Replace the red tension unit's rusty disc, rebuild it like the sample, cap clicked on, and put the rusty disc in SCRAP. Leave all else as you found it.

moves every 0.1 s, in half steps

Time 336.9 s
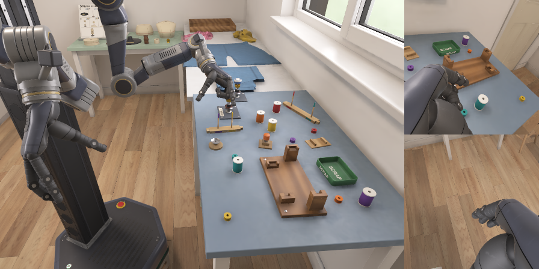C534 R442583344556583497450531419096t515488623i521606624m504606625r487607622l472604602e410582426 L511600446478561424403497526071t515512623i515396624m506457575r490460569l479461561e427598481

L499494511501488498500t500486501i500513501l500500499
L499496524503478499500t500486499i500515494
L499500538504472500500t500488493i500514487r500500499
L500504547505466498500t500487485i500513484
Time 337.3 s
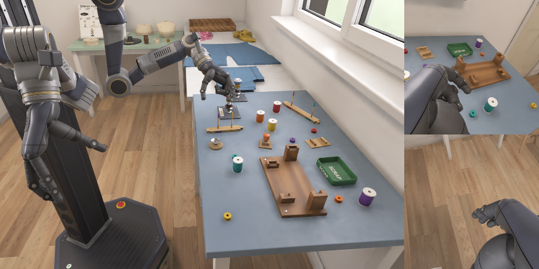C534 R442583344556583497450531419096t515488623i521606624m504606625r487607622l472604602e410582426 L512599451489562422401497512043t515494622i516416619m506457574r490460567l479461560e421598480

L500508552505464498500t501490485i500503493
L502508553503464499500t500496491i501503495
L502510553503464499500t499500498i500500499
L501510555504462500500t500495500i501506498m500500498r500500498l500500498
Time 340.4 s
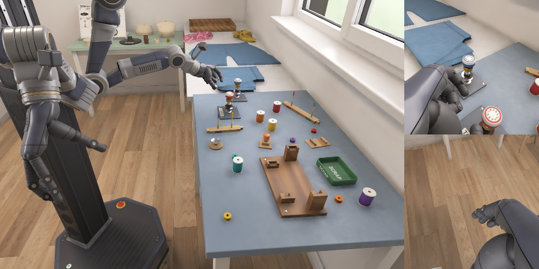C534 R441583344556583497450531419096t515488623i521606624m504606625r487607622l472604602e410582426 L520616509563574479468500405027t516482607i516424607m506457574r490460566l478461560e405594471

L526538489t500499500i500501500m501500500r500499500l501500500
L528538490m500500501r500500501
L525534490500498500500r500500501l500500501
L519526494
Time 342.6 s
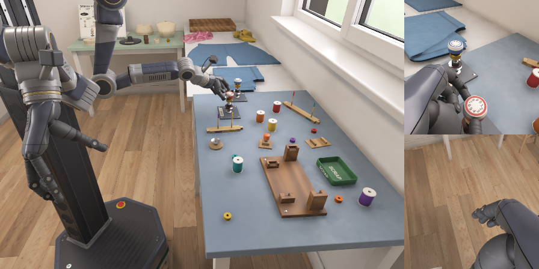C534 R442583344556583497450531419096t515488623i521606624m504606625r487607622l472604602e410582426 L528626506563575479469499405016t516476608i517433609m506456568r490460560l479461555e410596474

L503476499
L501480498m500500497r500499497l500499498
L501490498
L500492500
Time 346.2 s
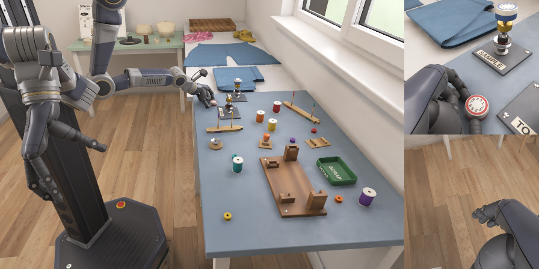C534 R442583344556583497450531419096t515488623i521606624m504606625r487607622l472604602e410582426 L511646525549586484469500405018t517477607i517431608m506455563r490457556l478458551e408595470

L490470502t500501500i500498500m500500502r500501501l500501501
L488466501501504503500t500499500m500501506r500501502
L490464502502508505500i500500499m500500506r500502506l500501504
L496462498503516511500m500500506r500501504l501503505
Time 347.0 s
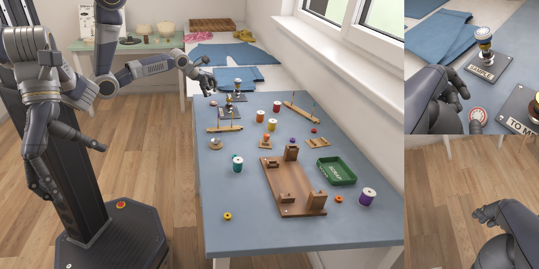C534 R442583344556583497450531419096t515488623i521606624m504606625r487607622l472604602e410582426 L512632522532593481448500415018t517476607i517430608m506457573r490460565l479461558e412596474

L534470468511532517500m500500501r500500501l500500501
L536470469514532516500
L536470469514532516500
L534472468515530514500
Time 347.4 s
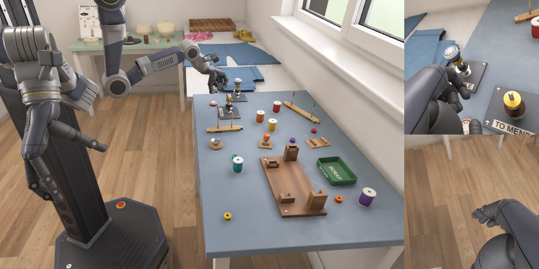C534 R442583344556583497450531419096t515488623i521606624m504606625r487607622l472604602e410582426 L519626516515598485429500430018t517476607i517430608m506457574r490460566l478461559e422598479

L533476467516530513500
L530486468516532513500
L524498474517530511500
L516510481513524509500
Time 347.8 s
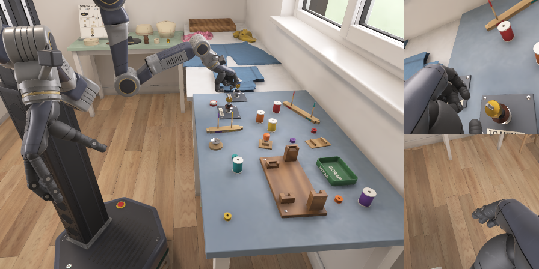C534 R442583344556583497450531419096t515488623i521606624m504606625r487607622l472604602e410582426 L526623509503600495415500448018t517476607i517430608m506457574r490460566l478461559e430598483

L506520488511516505500
L503526490
L503528490
L503528490500500500500
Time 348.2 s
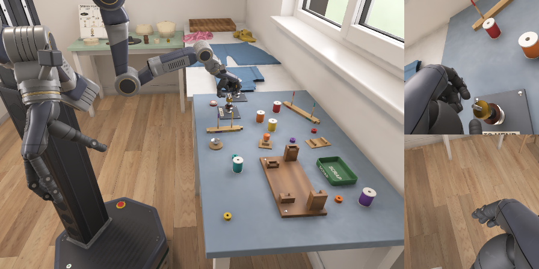C534 R441583344556583497450531419096t515488623i521606624m504606625r487607622l472604602e410582426 L527629507500600500411500454018t517476607i517430608m506457574r490460566l478461559e430598483

L502526492
L500516496
hold
hold
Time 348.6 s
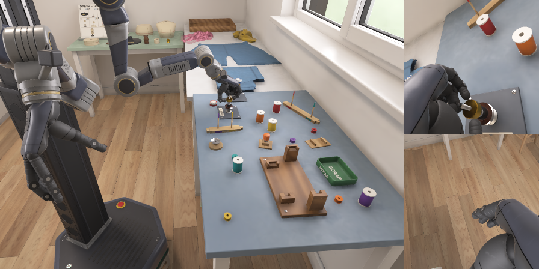C534 R442583344556583497450531419096t515488623i521606624m504606625r487607622l472604602e410582426 L528632506500600500411500455018t517476607i517430608m506457574r490460566l478461559e429598483

hold
L496498498t501495500i501505500
L497498496500496500500
L497498496500494500500i500505500
L498498499500486500500t500498500
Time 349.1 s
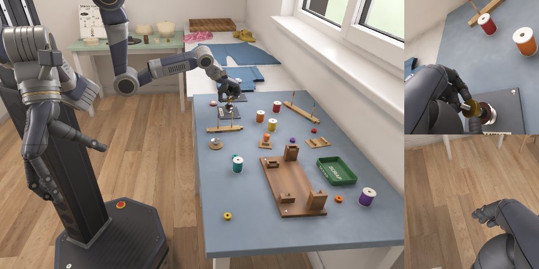C534 R442583344556583497450531419096t515488623i521606624m504606625r487607622l472604602e410582426 L528632506500600500412500452012t517472607i518434608m506457574r490460566l478461559e429598483

L498498499500456500500t500501499i500502499
L496498498500426500500t500496497i501506497m500500497r500500497l501499498
L496498498500408500500t501491496i502510495e554496514
L496498498500398500500i502510495m500500497r500500497l501499497
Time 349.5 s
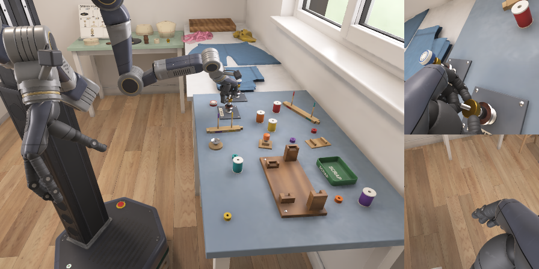C534 R442583344556583497450531419096t515488623i521606624m504606625r487607622l472604602e410582426 L528633506499600499445499417011t517471605i518435607m506457572r490460564l479460558e436598484

L496498498500394500500t501490497i502512495m500500497r500500497
L496498498500392500500m500500497r500500497l500500498
L496498498500394500500m500500497r500500497l500500498
L496498498500394500500m500500497r500500497l500500498
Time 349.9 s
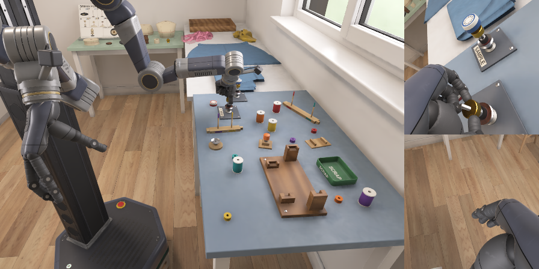C534 R442583344556583497450531419096t515488623i521606624m504606625r487607622l472604602e410582426 L528632505500600499522499402010t517471606i518436608m506457568r490460561l479460555e456593483

L496498498500406500500
L496498498500422500500m500500497r500499497l500499498
L497498501500432500500e556462479
L496498498500450500500e543468473
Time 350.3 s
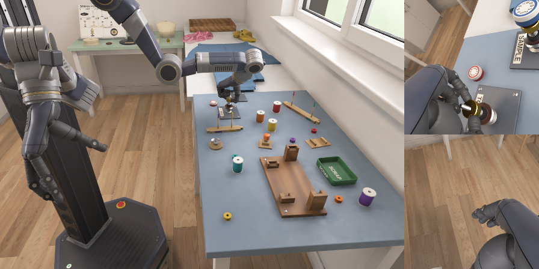C534 R442583344556583497450531419096t515488623i521606624m504606625r487607622l472604602e410582426 L528632505500600500575500434010t517471606i518436608m506457565r490459557l478459552e471585479

L496498498500476500500t501489495m500499498r499499499l500499499
Lt501491496i502511495l500499499
Lt501489495i502512494m500499499r500499499
Lr500498499
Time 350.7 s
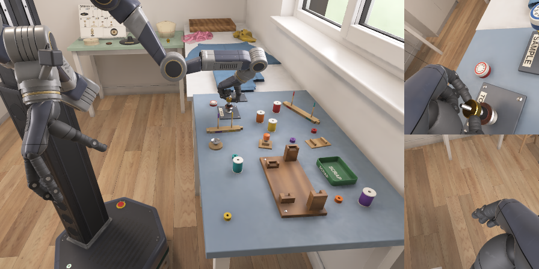C534 R442583344556583497450531419096t515488623i521606624m504606625r487607622l472604602e410582426 L528632505500600499582500443011t518471606i518436608m506456563r490458556l478458551e474582478

Lt500495498i501506498r500499500
L496498500500504500500t499500500i500501500r500501500
L497498501501530498500t500502500i500498500
L496500503501570498500t499503500i500497499r500501500
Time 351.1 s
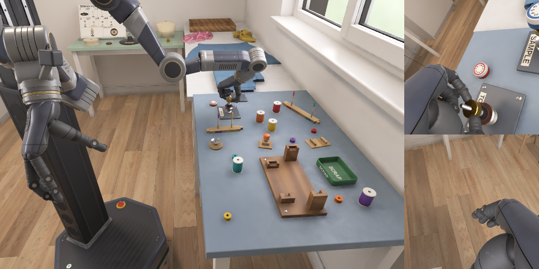C534 R442583344556583497450531419096t515488623i521606624m504606625r487607622l472604602e410582426 L528632505500600500577500436012t518472607i517435608m506455563r490458556l478458551e472584478

L496498503500596500500i500498500
L496498500500604500500i500499500
L497498501501606498500
L499500502501606498500t500499500m500501505r500501504l501502502
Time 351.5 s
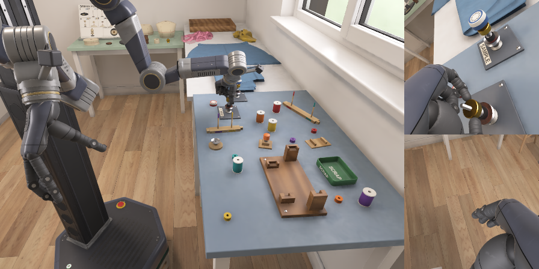C534 R441583344556583497450531419096t515488623i521606624m504606625r487607622l472604602e410582426 L527632506500600500511500401015t517475607i517433608m506455563r490459556l478458551e453594481

L500500500500604500500m500500506r500501503l500501502
L500498500500604500500m500500506r500501507l500502505
L500498500500602500500m500500506l500500504
L497498501500598500500m500501505l500500502
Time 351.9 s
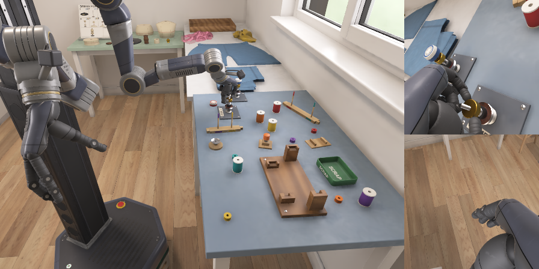C534 R442583344556583497450531419096t515488623i521606624m504606625r487607622l472604602e410582426 L528632506499600500437499422014t517474607i517433608m506456570r490460563l478460556e434598482

L499498502501594498500r500500502l500500502
L500500500499590497500r500500502
L500500500498588499500
L499500502500588500500l501500501
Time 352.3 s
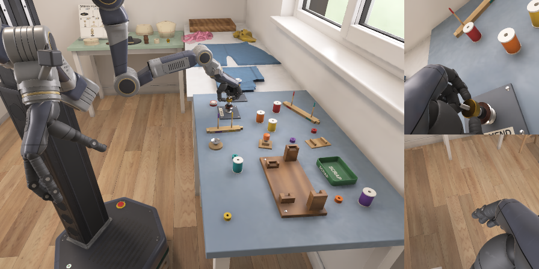C534 R441583344556583497450531419096t515488623i521606624m504606625r487607622l472604602e410582426 L528632506499600500402499480014t517473607i517433608m506457574r490460566l478460558e430598482

L500498500500590500500
L501498498500596500500
L500498500498602499500l500501501
L501498498498604499500
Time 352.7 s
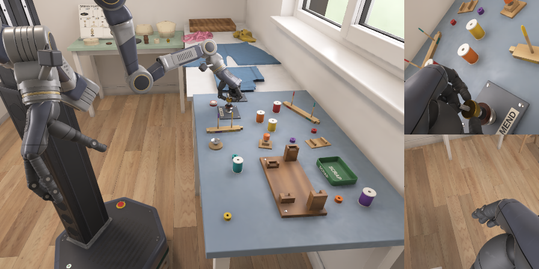C534 R442583344556583497450531419096t515488623i521606624m504606625r487607622l472604602e410582426 L528632506499600500413499549014t517474607i517433608m506457574r490460566l479460559e441597487

L499498497501604498500m500500501
L497498496501606498500
L497498496500606500500
L499498497500604500500
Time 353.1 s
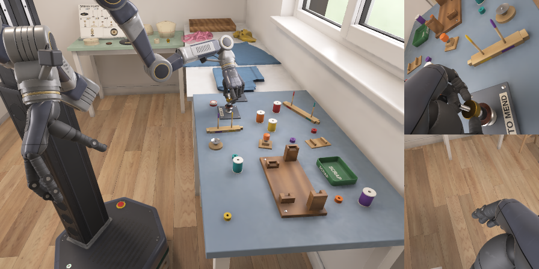C534 R442583344556583497450531419096t515488623i521606624m504606625r487607622l472604602e410582426 L528633505500600500475500597014t517474607i517433608m506457574r490460566l479461559e458590498

L499498497500604500500
L496496498500576500500
L496496498500534500500
hold
